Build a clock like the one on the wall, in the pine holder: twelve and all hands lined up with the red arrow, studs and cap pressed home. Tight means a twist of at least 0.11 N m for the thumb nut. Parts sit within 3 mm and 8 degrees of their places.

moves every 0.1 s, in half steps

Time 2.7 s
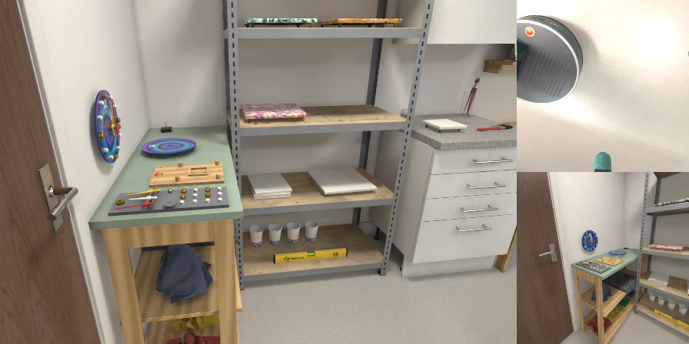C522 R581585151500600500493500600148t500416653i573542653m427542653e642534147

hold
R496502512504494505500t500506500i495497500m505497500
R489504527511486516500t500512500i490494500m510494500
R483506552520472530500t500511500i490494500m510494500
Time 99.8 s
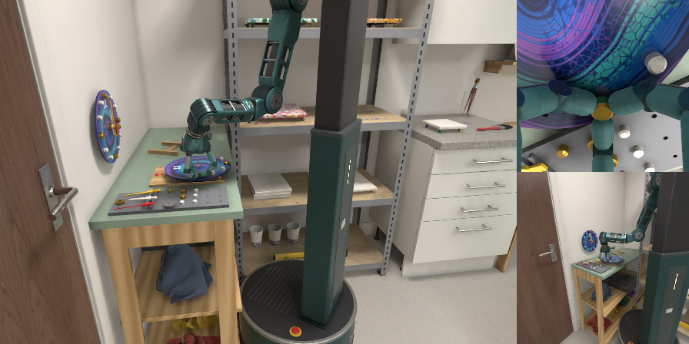C522 R451607507500600500563500423013t500485635i513507636m487507635e510548539

R500502500499500502500
hold
hold
Rt500504497i493496495m507496495
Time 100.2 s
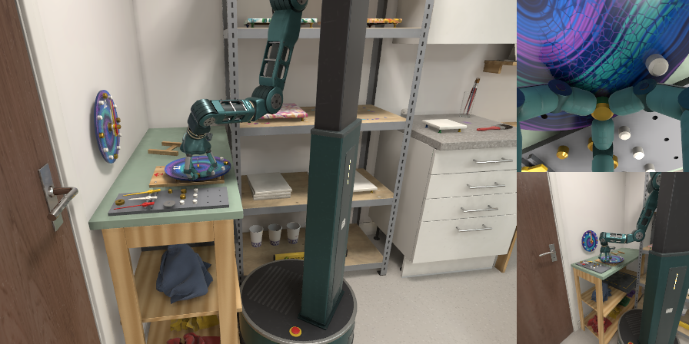C522 R451608507499600500563500423013t500485635i513507636m487507635e510548539

R500502500t500501499i497498498m502499498
Rt500499500i501500500m499500500
R500500500t500499500
Rt500498500i502501500m498501500
Rt500498500i502501500m498501500
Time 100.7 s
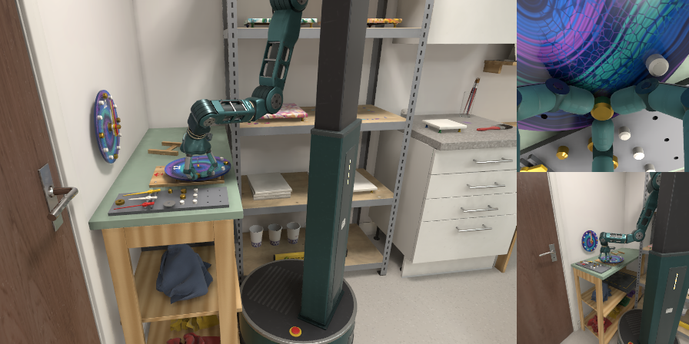C522 R451608507499600500563500423017t500483636i514508636m486508636e510548539

R500492500t500494500i506503500m495503500
R500484500
R500476497500498500500m496502501
R501474488500496500500t500499501
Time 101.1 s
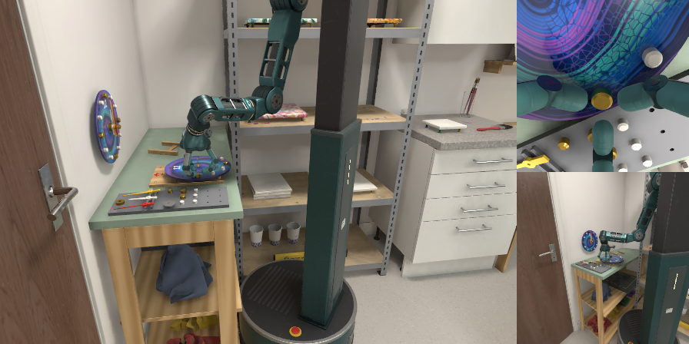C522 R451605506499600500564500423028t500477636i519511636m481511636e510548539

R507488455500484500500
R509504419500472500500
R510512397501466498500
R512514391500464500500
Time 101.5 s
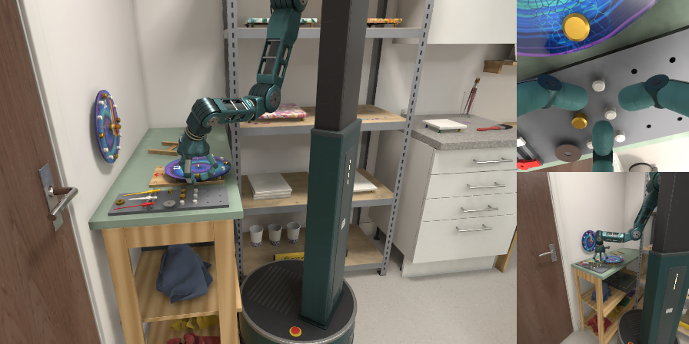C522 R453605488500600500579500439029t500477637i520511636m481511636e508546531

R512514396500464500500
R510516407500468500500t500499500
R506522442497480500500
R504526478
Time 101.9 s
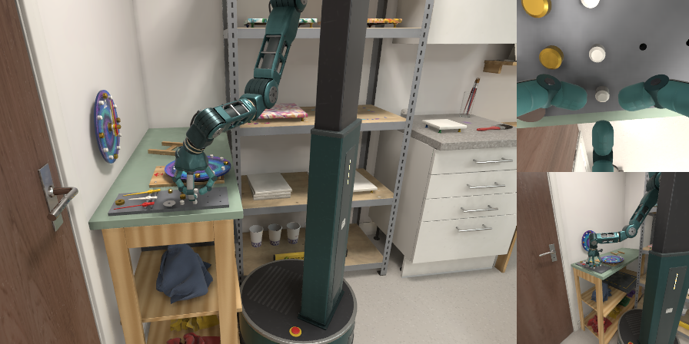C522 R455609471500600500589500455029t500477637i520511636m481511636e505540519

R502518497
R499506502500500500500
hold
hold
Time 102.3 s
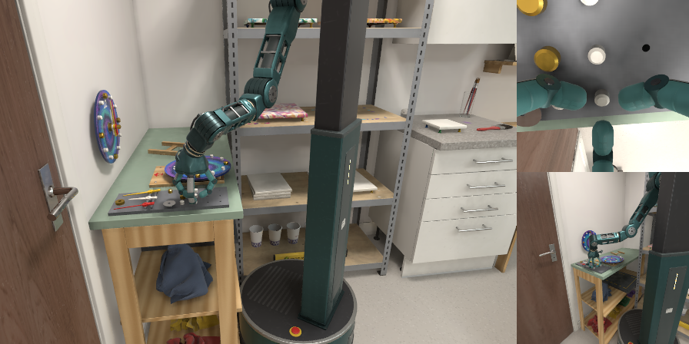C522 R455611471500600500589500455029t500476637i520511636m481511636e505539518

R499510502t500503500i498499501m502499500
R499518502498500499500t500506500i496498501m504498500
R497516500
R500510500t500504500i495497500m504498500
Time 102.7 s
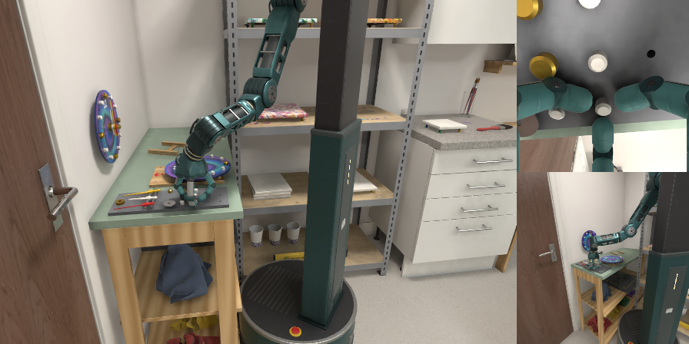C522 R455614471500600500589499455021t500482637i517510637m484509636e504539518

R500506500t500504500i495497500m504498500
Rt500504500i495497500m504498500
Rt500504500i495497500m504497500
Rt500504500i495497500m504497500
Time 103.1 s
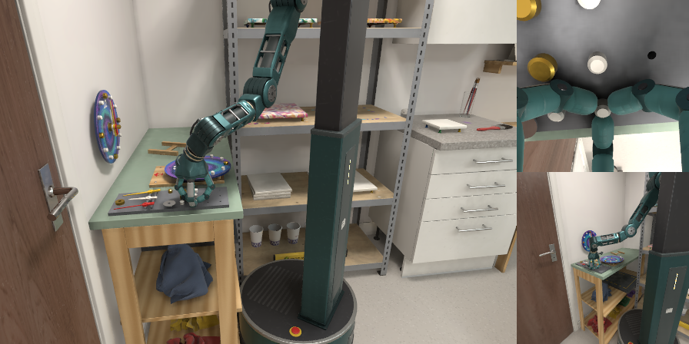C522 R455614472500600500589500455012t500486637i512507637m487507637e504539518

Rt500504500i498499500m502499500
R498498499t500501499i497498498m502499498
R498488499t500503496i493496494m506496494
R498472503500502500500t500506494i489494491m510494491
R490464523500508500500
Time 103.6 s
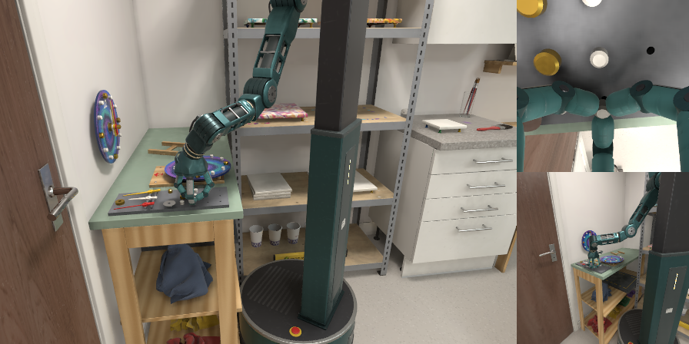C522 R455611472500600500589500455008t500488635i510506636m489506635e504540519

R480462545500514500500m510495494
R468470571500522500500
R459480590500530500500
R456486597502532501500
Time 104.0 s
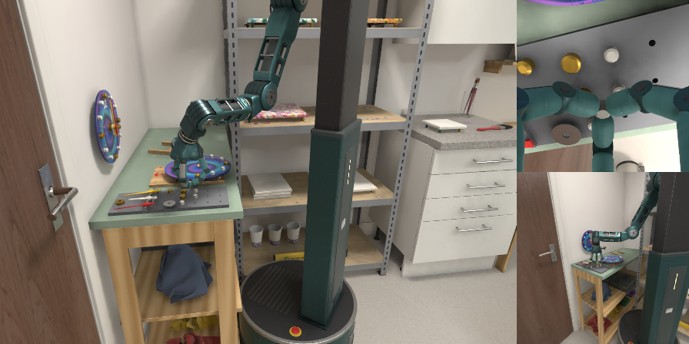C522 R449605483500600499582499443008t500488635i510506636m489506636e504543527

R457486596503530500500
R461488588503528500500
R466492575502526501500
R479506547500516500500
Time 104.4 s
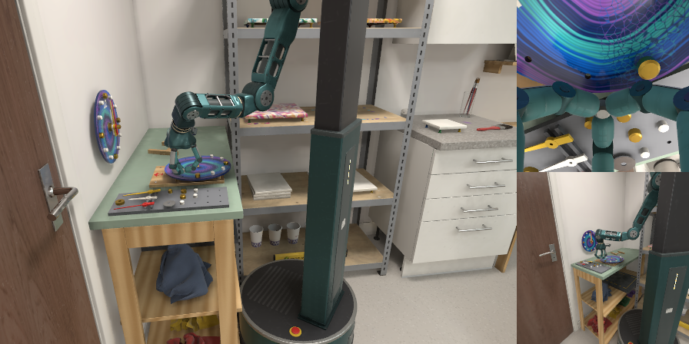C522 R440602503500600500567500426008t500488635i510506636m489506636e502545535

R490518520500506500500
R496514505
hold
R501500498
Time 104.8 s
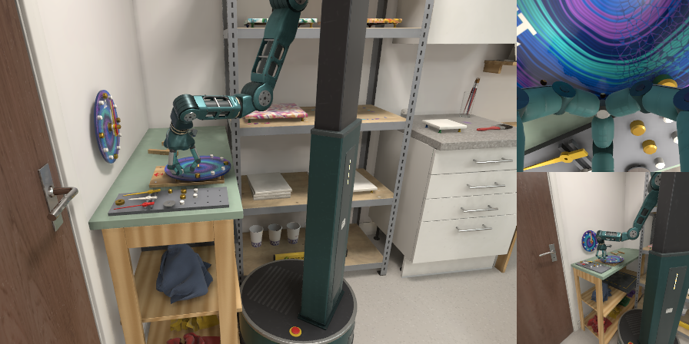C522 R438605508500600500564500423008t500488635i510506636m489506636e501545535

hold
hold
R500506500
R500512500500502500500
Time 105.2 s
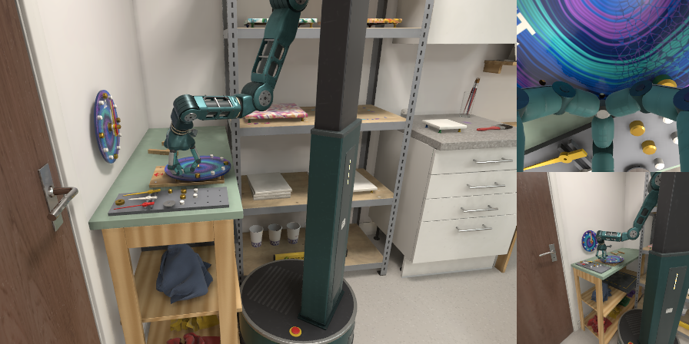C522 R438605508500600500564500423008t500488635i510506636m489506636e501545535

R500514500
R500514500
hold
hold
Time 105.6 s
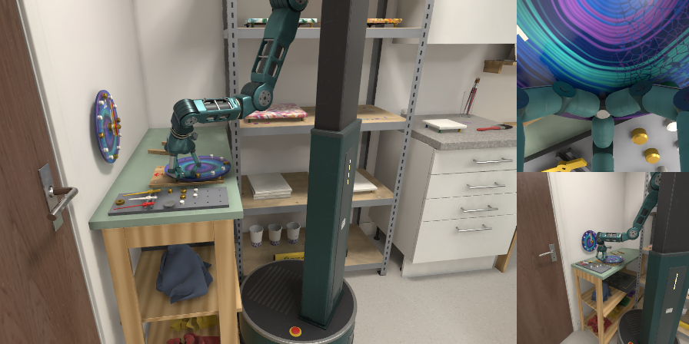C522 R438608508500600500563500422008t500488635i510506636m489506636e501545535

hold
R500502500t500503499i495497497m505497497
Rt500499500i499500500m501500500
Ri501500500m499500500
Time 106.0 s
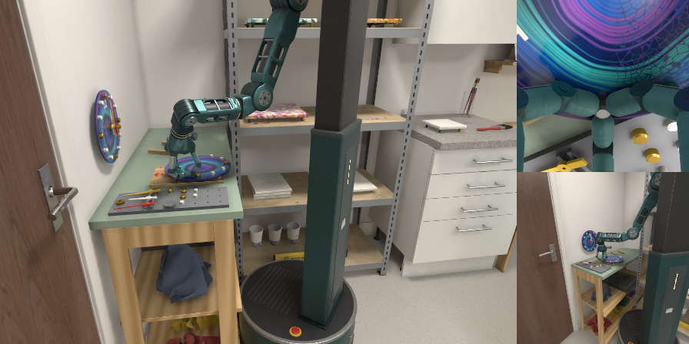C522 R438608508500600500563500422010t500487636i511506636m489507636e501545535

Rt500498500i501501500m498501500
Rt500498500i502501500
R500500500t500497500i502501500m498501500
R500494500t500492500i509505500m493504500
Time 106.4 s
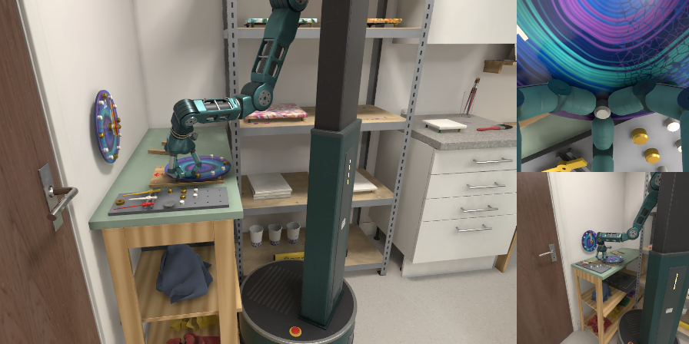C522 R438608508500600500563500422015t500484636i513507636m487508636e501545535

R501484498
R501474498
R505470494501496498500i502501500
R518470466501484498500
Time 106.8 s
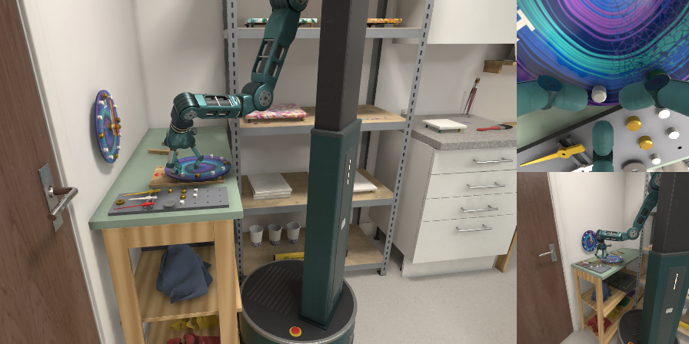C522 R439603507500600500564500423029t500477636i520512636m481511636e501545535

R536476437500470500500t500499501
R547494418500462500500
R551514413500460500500
R546530420499464502500
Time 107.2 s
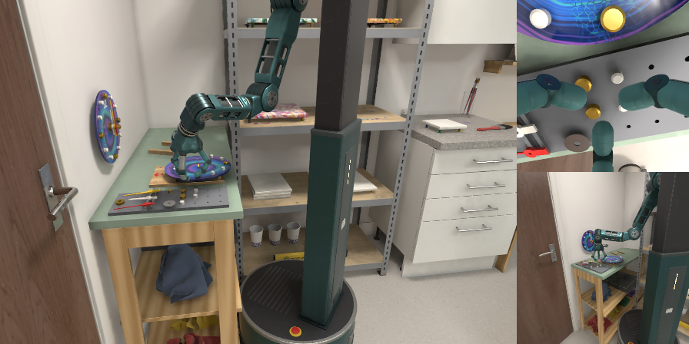C522 R449602489500600501584501445030t500476637i520511636m480511636e506545530

R538542433497470500500
R522542461498482499500
R508534486
R501518496
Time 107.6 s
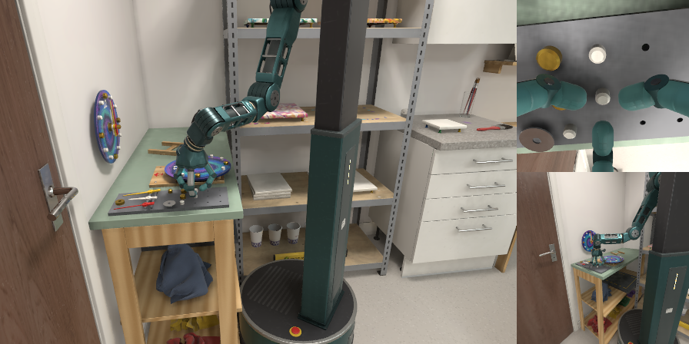C522 R454611481500600500589500455030t500476637i520511636m480511636e507544527

R500506500
hold
hold
R502508501500498500500t500503500i498499500m502499500
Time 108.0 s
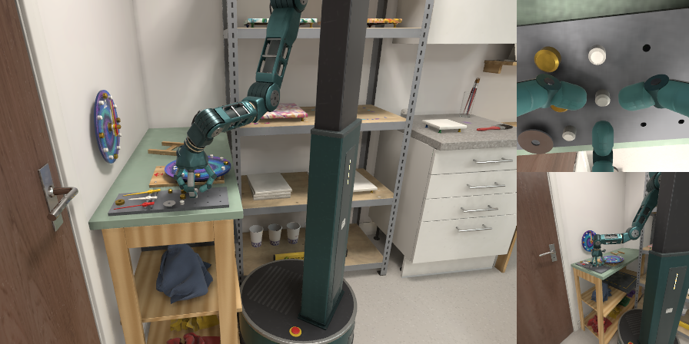C522 R454611481500600500589500455030t500477637i520511636m480511636e507544527

R502518501t500506500i496498500m504498500
R499518502i496498500
R498510499t500504500i496498500m504498500
R500504500t500504500i496498500m504498500
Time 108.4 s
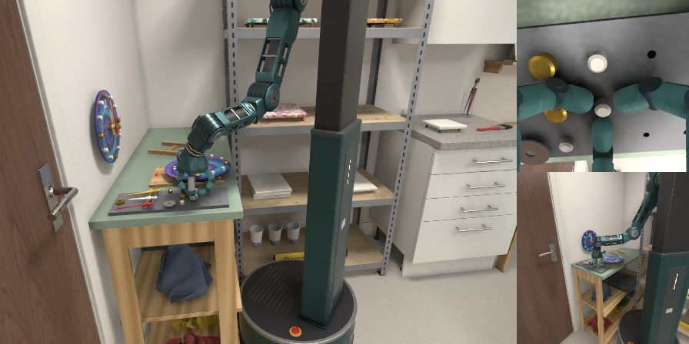C522 R454614481500600500590500456019t500483637i516509636m484509636e507544526

Rt500504500i496498500m504498500
Rt500504500i496498500m504498500
Rt500504500i496498500m504498500
Rt500504500i496498500m504498500
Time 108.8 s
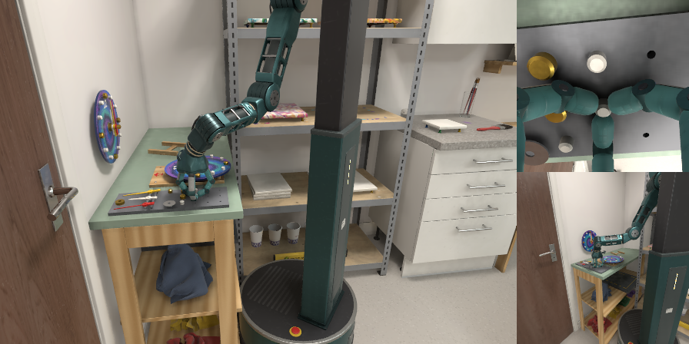C522 R454614481500600500590500456010t500487637i512507637m488507637e507544526

R500498500t500501499i498499499m501499499
R502484501t500503497i495497496m505497496
R500466507500502500500t500506494i491495492m509495492
R490456533500512500500t500507494i490494492m510494492
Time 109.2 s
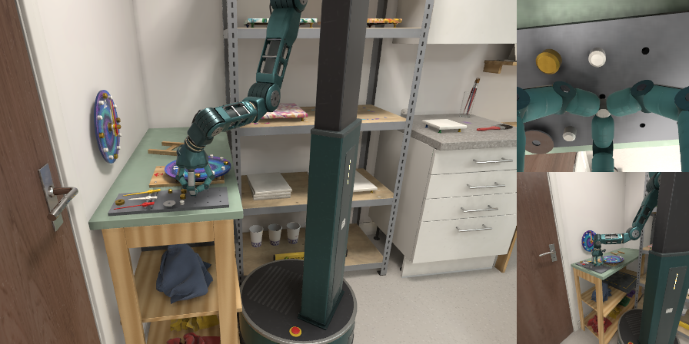C522 R454610482500600500589500455009t500488636i511506636m489506636e507544528

R479456564500526500500i491495493m509495493
R469462590500536500500t500506496
R464470603500540500500
R464478611501542498500
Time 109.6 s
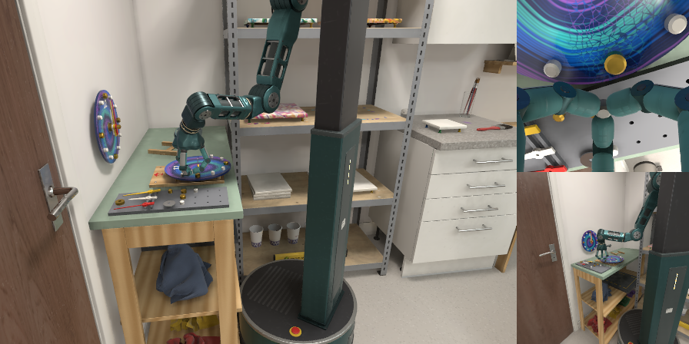C522 R448602500500600499576500435008t500488635i511506636m489506635e507547536

R462482612501542498500
R462488609502542501500
R464494611502544501500
R462500612503544500500
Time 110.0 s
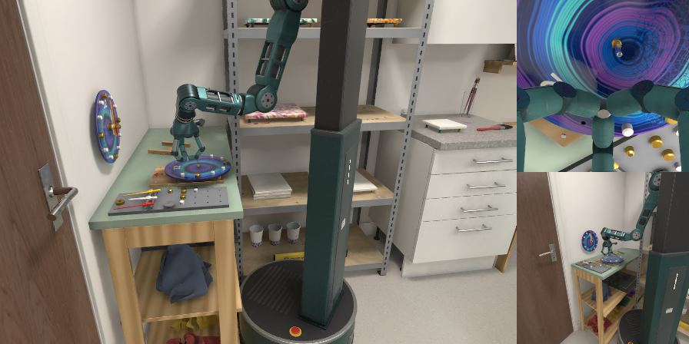C522 R439599524500600499550499414008t500488635i511506636m489506635e505548543

R462506612503544500500
R464510606502542501500
R468514594502536501500
R478520561502524501500
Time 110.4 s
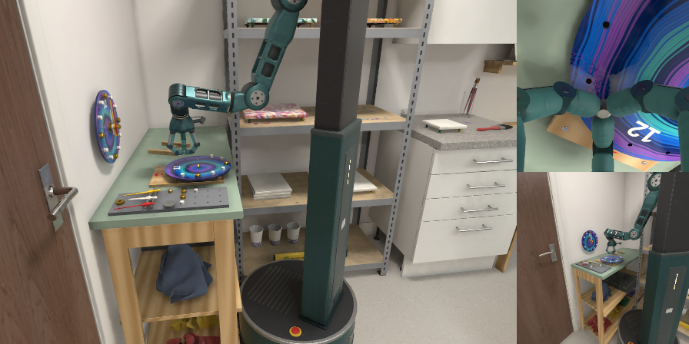C522 R431602550500600499519500402008t500488635i511506636m489506635e499547548

R491524528
R497516508502502501500
hold
hold
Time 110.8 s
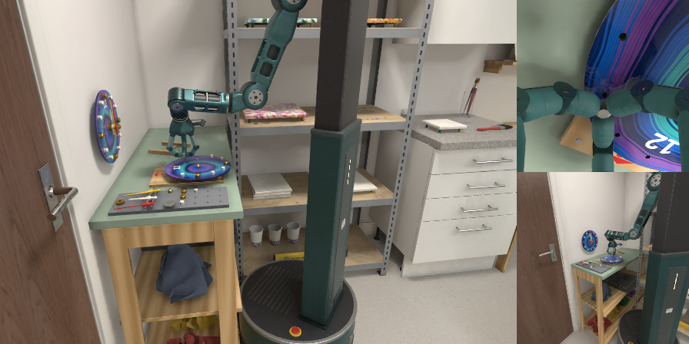C522 R430605551499600500516500401008t500488635i511506636m489506635e498546549

R501498498500500500500
hold
R500502500
R502506501501500498500
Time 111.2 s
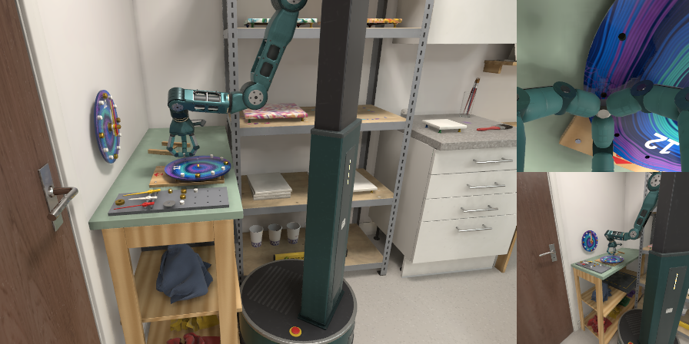C522 R431605551500600500516500401008t500488635i511506636m489506635e498546549

R503510500
R501512498
R500514500
hold
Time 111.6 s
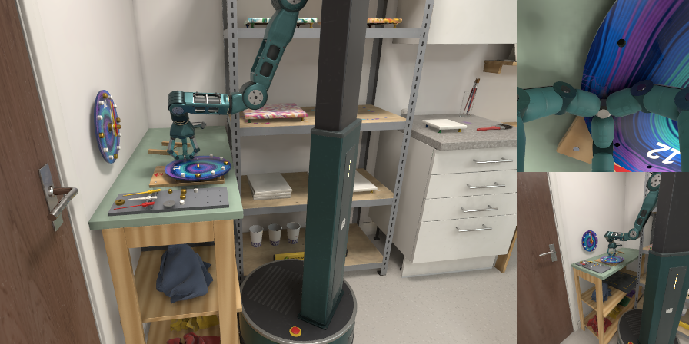C522 R431608551500600500516500401008t500488635i511506636m489506635e498546549

R500502500
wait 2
R502502501t500503499i495497497m505497497
Rt500499500i499500500m501500500
Ri501500500m499500500
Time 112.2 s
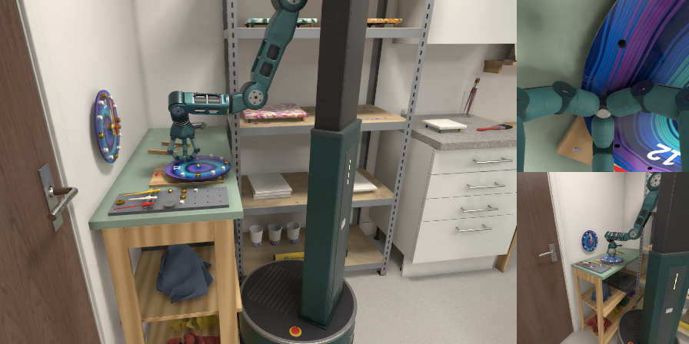C522 R431608552500600500516500401010t500487636i511507636m489507636e498546549

Rt500498500i502501500m498501500
Rt500498500i502501500m498501500
R500500500t500497500i503501500m498501500
R500494500t500492500i507504500m492505500
R498484499t500492500m493504500
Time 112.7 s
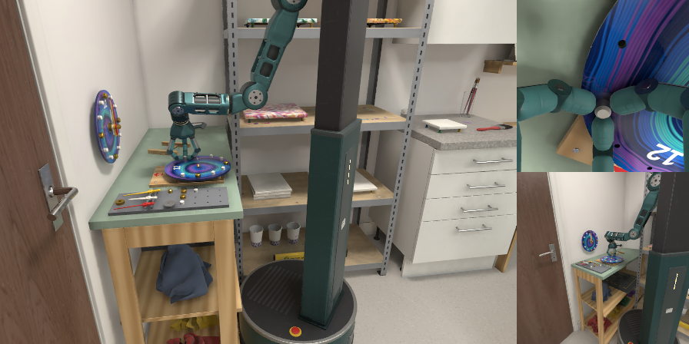C522 R431608552500600500516500401015t500484636i514508636m486508636e498546549

R500472497
R503462490500496500500m498501501
R512448464498488499500i501501501
R523436437498478499500
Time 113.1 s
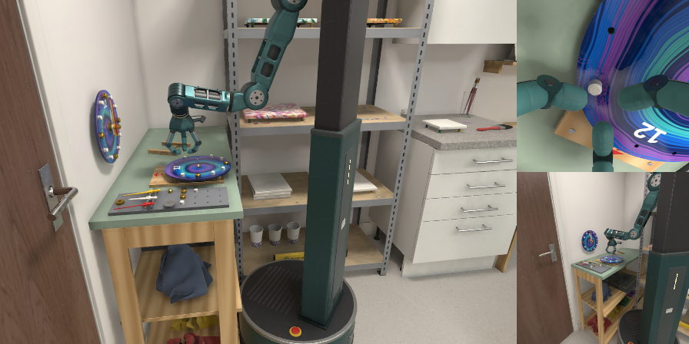C522 R432599548500600500520500402029t500477636i519511636m480512636e499546548

R530434417500470500500
R535440408500468500500
R535458401500466500500
R536480397500464500500
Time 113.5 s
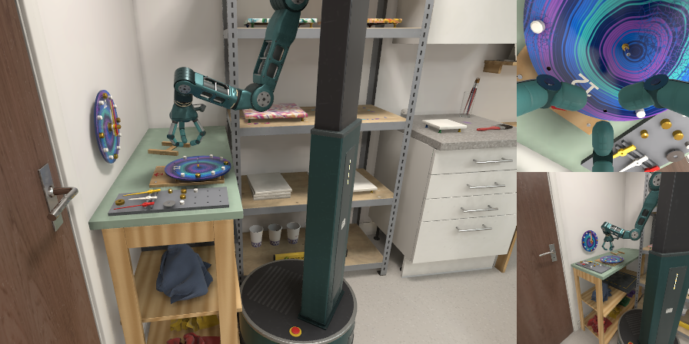C522 R438587531500600500540501408030t500477636i520511637m480512637e503547543

R536508397498464499500
R535534398498464499500
R532556406498466499500
R531570413498470499500
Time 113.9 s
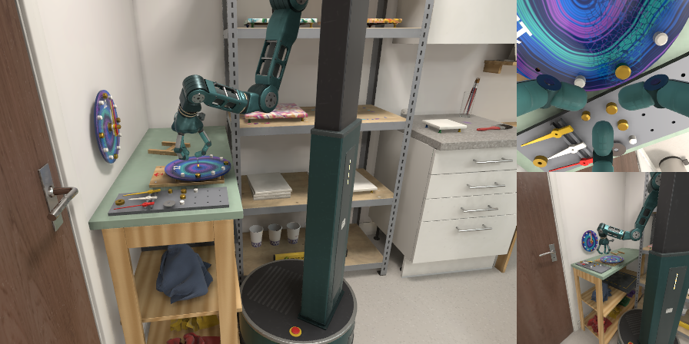C522 R447593506500600501566501425030t500477636i520511637m480512637e506547536

R528576423497474500500
R523574434497476500500
R514560458497486500500
R506542482499494502500
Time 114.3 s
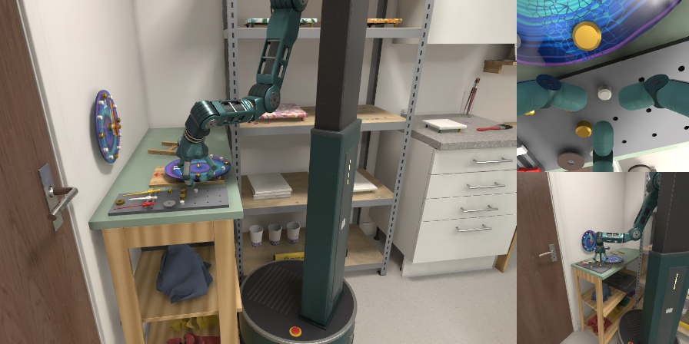C522 R452607492500600501577500437030t500477636i520511637m480512637e507546531

R502522497
hold
R499500502
hold
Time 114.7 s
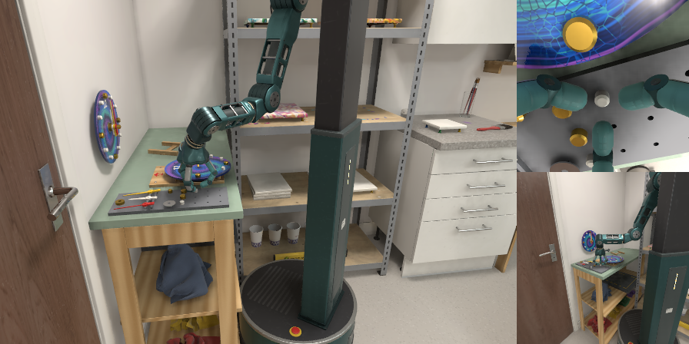C522 R452611491499600500578501438030t500477636i520511637m480512637e508546531

R500502500t500503501i497498500m503499500
R500510500498500499500t500505501i495497500m504497500
R498518499t500505500
R497516500t500504500i495497500m505497500
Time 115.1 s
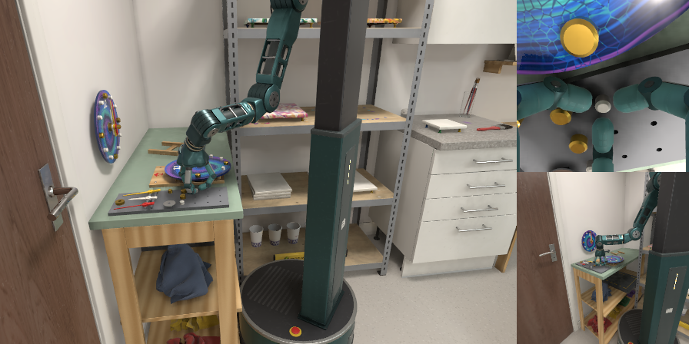C522 R452613491500600500578500438020t500482637i516509637m484509637e507545531

R500510500t500504500i495497500m505497500
R500504500i495497500
R500502500t500504500i495497500m505497500
Rt500504500i495497500m505497500
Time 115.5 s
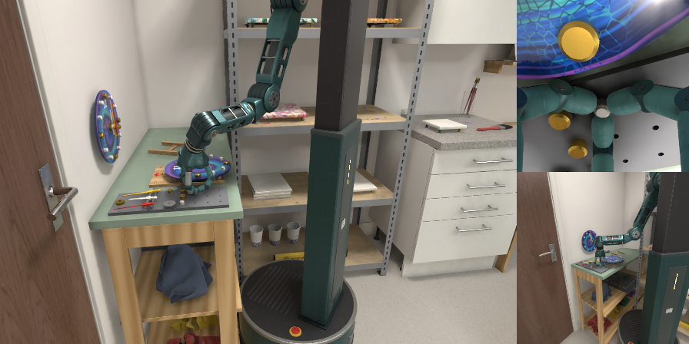C522 R452614491500600499578500438011t500486637i511506637m488507637e507545531

Rt500505500i500500499m501500500
Rt500501498i497498497m503498497
R500500500t500504496i493496494m507496494
R500484500t500506494i489494491m511494491
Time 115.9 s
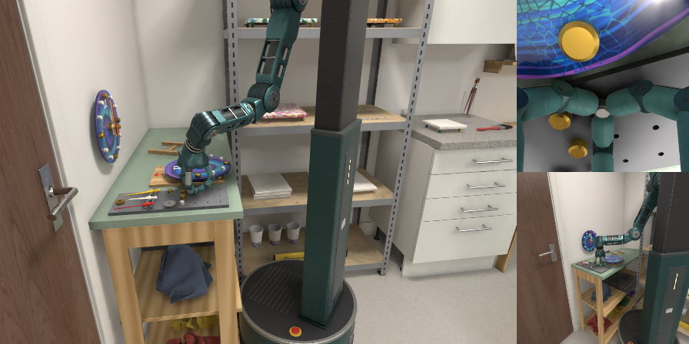C522 R452614491500600500578500438009t500487636i510506636m489506636e507545531

R496462505501502498500i489494492
R479444521501512498500
R459434544500522500500
R443436565500532500500
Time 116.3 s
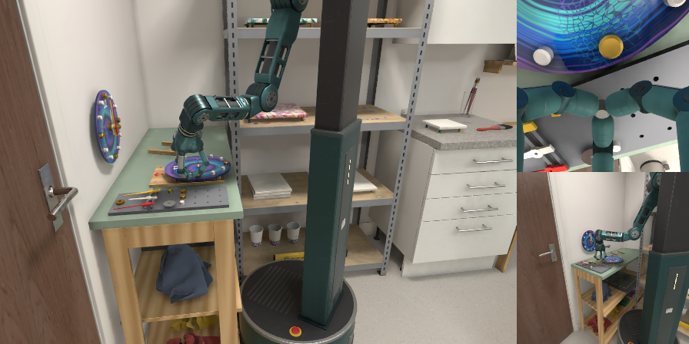C522 R446601498500600499570499429008t500487635i510506636m489506636e505545532

R435444579500538500500
R434458590500540500500
R440476598502542501500
R447498603503542500500
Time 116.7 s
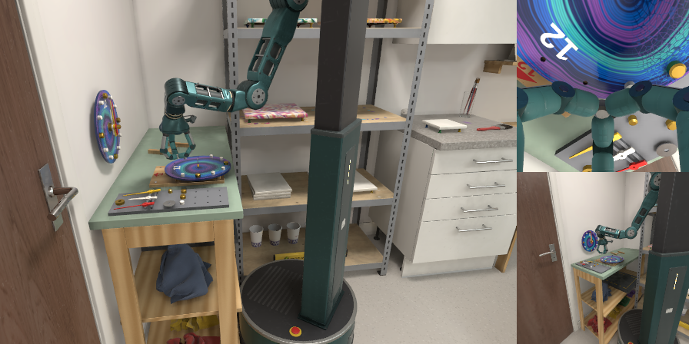C522 R433594515500600499548499412008t500487635i510506636m489506636e497544536

R451518604503542500500
R458532601502538501500
R468540591502534501500
R482540559502522501500
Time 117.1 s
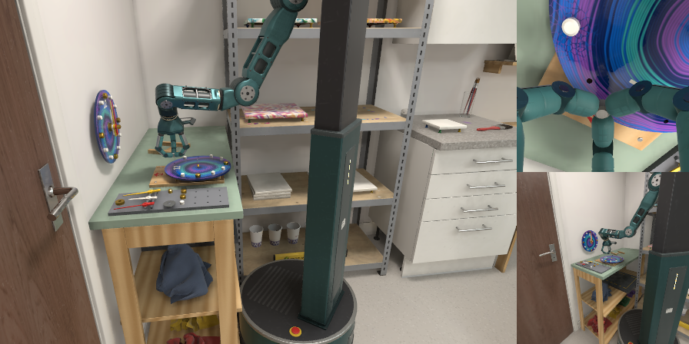C522 R424601539500600500519500402008t500487635i510506636m489506636e490542543

R492534527502510501500
R500520507
hold
hold
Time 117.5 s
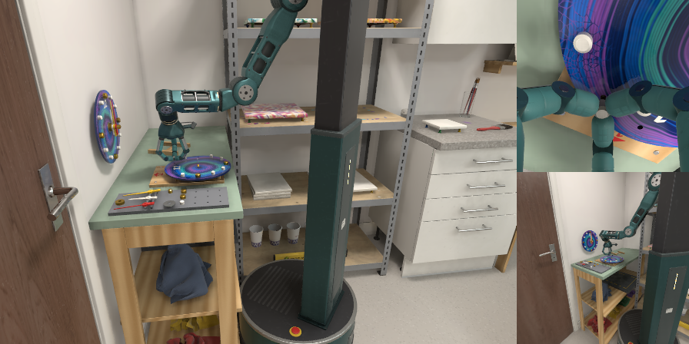C522 R423605541500600500516500401008t500487635i510506636m489506636e489541544

hold
R498504499
R498510496
R498514496
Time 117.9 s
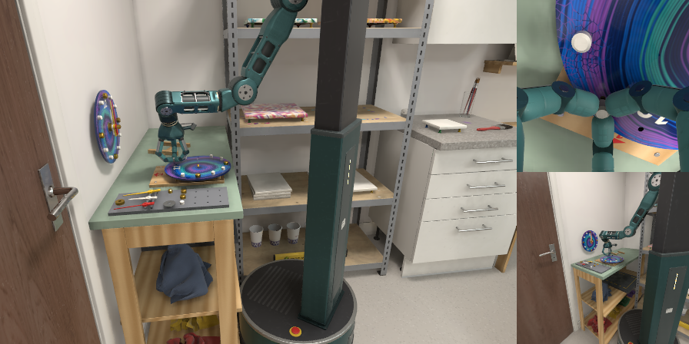C522 R423606541500600500516500401008t500487635i510506636m489506636e489541543

R501514498
hold
hold
hold
R500502500t500503499i494497497m506497497
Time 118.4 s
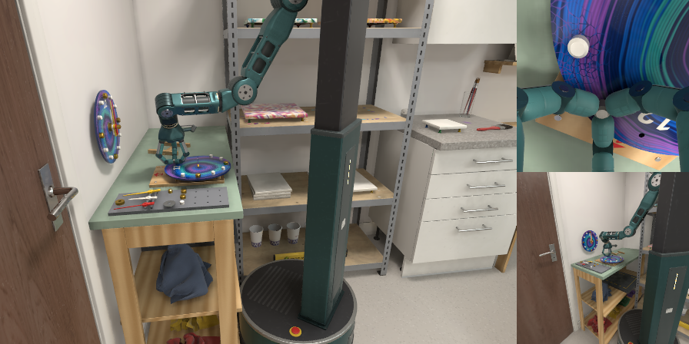C522 R423608540500600500517500401008t500487635i510506636m489506636e488541543

Rt500501500i499500500m501500500
Rt500499500i501500500m499500500
Rt500498500i501501500m499501500
Rt500498499i502501499m498501499
